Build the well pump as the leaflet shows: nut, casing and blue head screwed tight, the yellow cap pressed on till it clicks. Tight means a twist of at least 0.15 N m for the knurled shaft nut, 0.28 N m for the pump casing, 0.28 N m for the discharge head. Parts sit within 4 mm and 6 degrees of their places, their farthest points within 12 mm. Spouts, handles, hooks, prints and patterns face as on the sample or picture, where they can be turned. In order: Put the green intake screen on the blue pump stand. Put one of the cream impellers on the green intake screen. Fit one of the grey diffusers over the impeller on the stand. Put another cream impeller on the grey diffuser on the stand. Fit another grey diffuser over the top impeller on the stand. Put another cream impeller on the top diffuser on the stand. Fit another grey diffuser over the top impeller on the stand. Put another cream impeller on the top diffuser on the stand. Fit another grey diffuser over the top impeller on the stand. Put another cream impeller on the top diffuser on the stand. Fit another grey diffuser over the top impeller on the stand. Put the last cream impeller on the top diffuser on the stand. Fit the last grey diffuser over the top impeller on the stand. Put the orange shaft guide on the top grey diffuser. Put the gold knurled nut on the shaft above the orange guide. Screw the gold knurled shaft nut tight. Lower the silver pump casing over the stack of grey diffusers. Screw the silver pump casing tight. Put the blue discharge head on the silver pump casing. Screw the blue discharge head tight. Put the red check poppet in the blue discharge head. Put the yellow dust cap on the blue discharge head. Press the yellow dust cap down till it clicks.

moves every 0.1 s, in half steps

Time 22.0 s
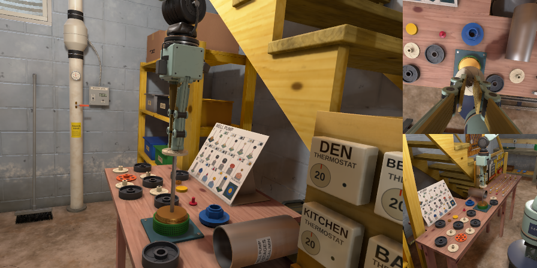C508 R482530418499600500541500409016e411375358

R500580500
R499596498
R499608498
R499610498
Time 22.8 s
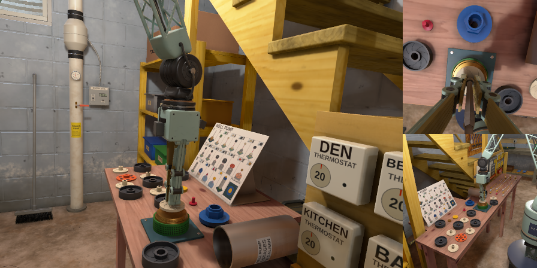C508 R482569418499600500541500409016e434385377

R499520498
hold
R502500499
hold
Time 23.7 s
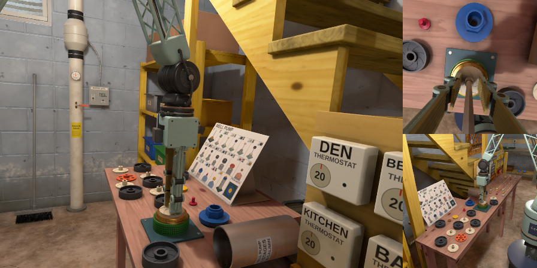C508 R482572418500600500541500409039e435386379

R486464491
R466460471499500503500
R456472447498500505500
R477482424496500509500
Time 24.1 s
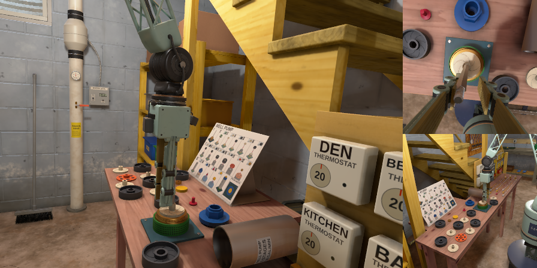C508 R475564410499600500541500409039e427382371

R512488412493500513500
R535494409492500518500
R538496409492500518500
R537512417490500515500
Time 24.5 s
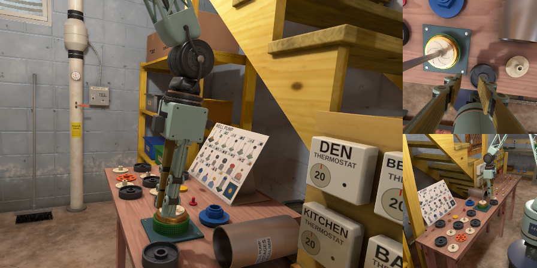C508 R482563392488599497541503409039e432381363

R532528433490500510500
R518534461491500505500
R508532485
R502520499
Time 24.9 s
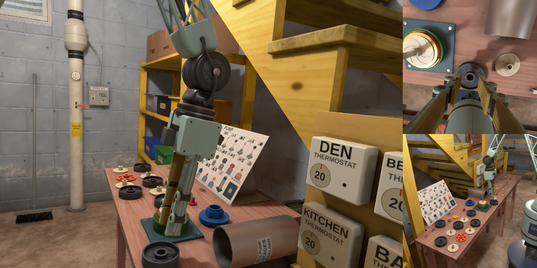C508 R485569385484598494541501409039e443385363

hold
hold
hold
R493516495
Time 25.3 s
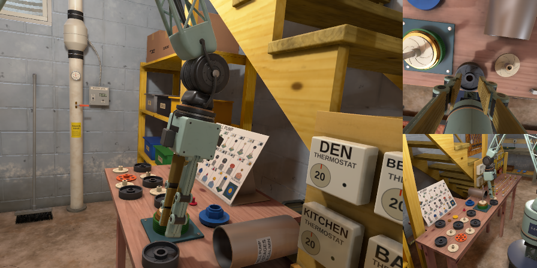C508 R485570385484599493541500409039e443386364

R486532491
R484546491
R485548492
R491546496
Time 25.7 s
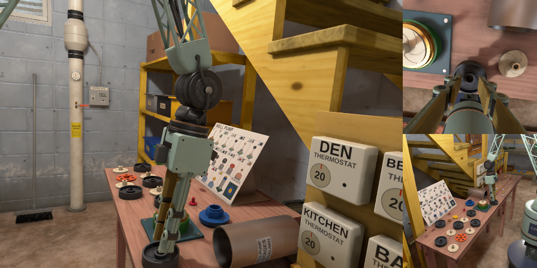C508 R482579383484598493541500409039e449389367

R497536499
R500522500
hold
hold
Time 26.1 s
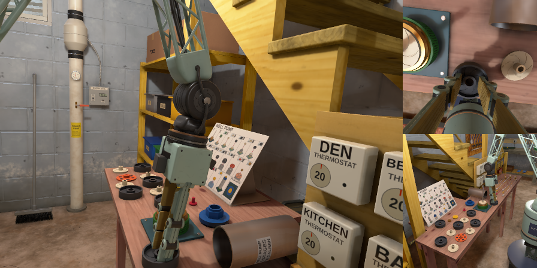C508 R482583383484598493541500409039e453392369

R500500500500500500481
hold
hold
hold
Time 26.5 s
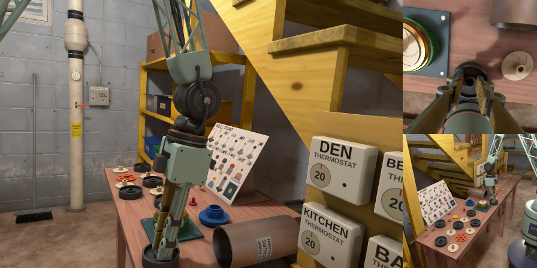C508 R482583383484598493541500409029e454392369

hold
hold
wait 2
R498474501
R500446504
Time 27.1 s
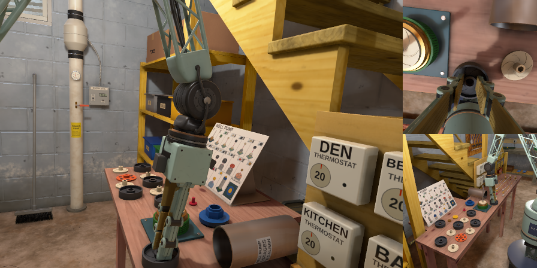C508 R482582383484598493541500409029e452391368

R500414516
R503402530
R500394538
R503396544
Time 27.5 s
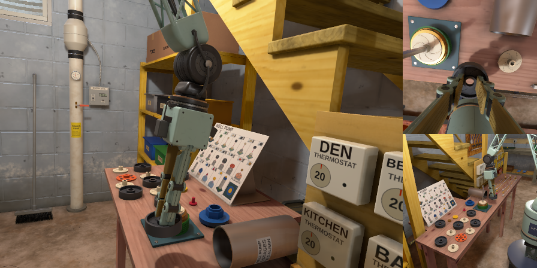C508 R482565387485599493541499409029e435382362

R504398546
R502396546
R501398545
R501396545
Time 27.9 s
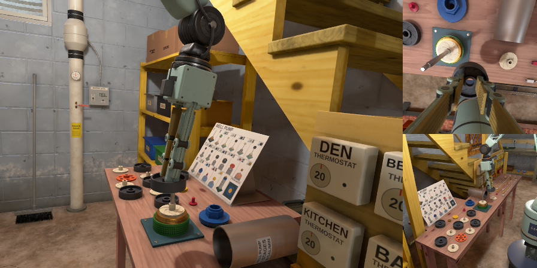C508 R482540398485599492541499409029e421377358

R503398548
R503404553
R504430571
R503462582
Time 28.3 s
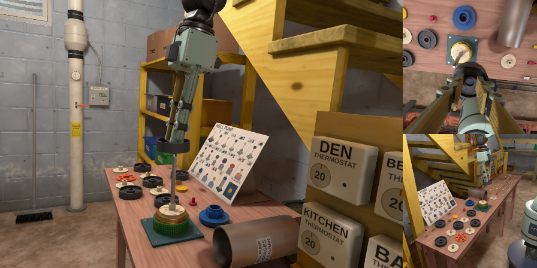C508 R483521409485599492541499409029e414375357

R505498568
R503518539
R502518517
hold
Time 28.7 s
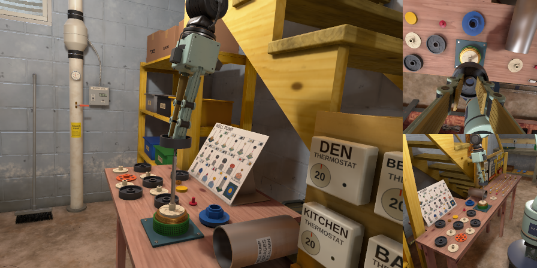C508 R483522419484598492541499409029e418377363

R500500500
hold
R498504501
R498518501
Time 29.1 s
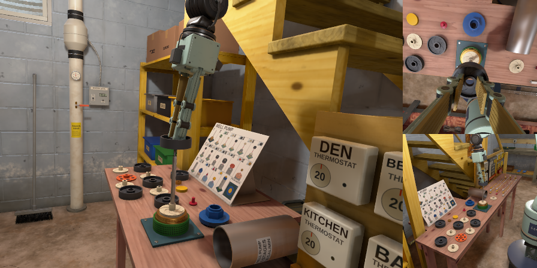C508 R483523419484598493541500409029e418377362

R500538500
R502568499
R500594500
R501608502
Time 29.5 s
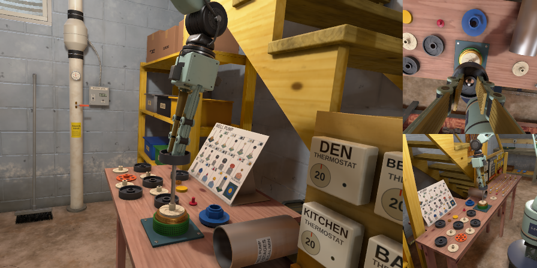C508 R483536419483598492541500409029e425380367

R498608501
R500606500
R500600500
R500584500
